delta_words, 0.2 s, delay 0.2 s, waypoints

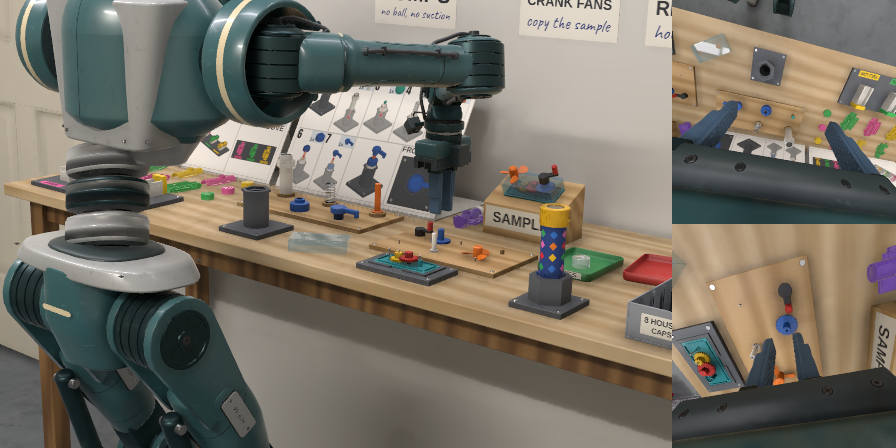R 193 485 1928, 0 100 -1, 64 1 76, 23. L -176 258 2069, 0 100 0, -77 0 64, 110. Base. Camera 562, 0 26 97, 100 -1 0

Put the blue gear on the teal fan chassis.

R right 1 away 4 tipaway 1 L up 1 tipaway 0 B500500500
